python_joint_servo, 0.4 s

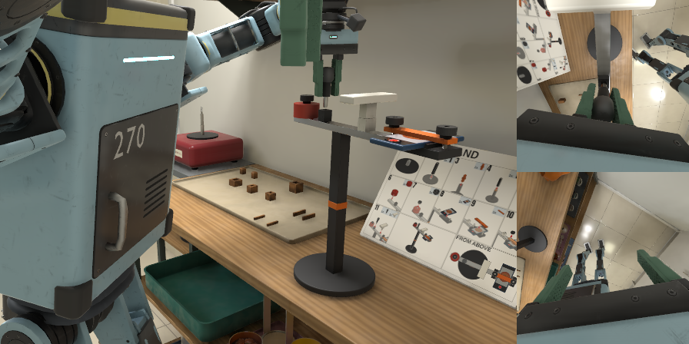R joints 122 44 -74 104 -65 115 -111, 374 -216 494, 0 0 -100, 0 -100 0, 110. L joints 129 61 -94 118 111 -103 -3, 358 293 409, 1 2 -100, -88 -48 -2, 26. Torso joints 510. Base. Camera 432 -654 498, -22 94 -27, 97 23 0
right.servo_j([2.123, 0.761, -1.292, 1.819, -1.127, 2.008, -1.944])
right.gripper.move(0.110)
left.servo_j([2.243, 1.063, -1.649, 2.056, 1.941, -1.790, -0.048])
left.gripper.move(0.026)
torso.move(0.510)
base.move(0.000, 0.000, 0.000)

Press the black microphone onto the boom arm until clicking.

left.servo_j([2.235, 1.066, -1.652, 2.061, 1.934, -1.782, -0.047])
left.gripper.move(0.000)
